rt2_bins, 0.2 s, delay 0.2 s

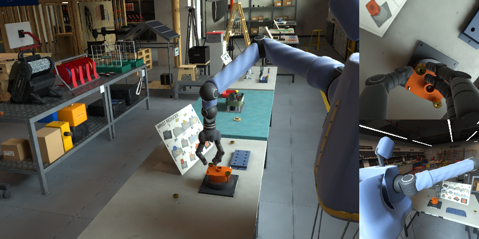R 641 -324 111, 0 0 -100, -89 -46 0, 26, tips 0 -25 176, 15 23 178, -15 23 178. Base. Camera 282 1134 871, 31 -89 -33, -95 -31 -5

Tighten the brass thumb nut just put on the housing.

0 127 128 128 128 128 200 212 128 128 128 128 128 128 128 128 128 128 128 128
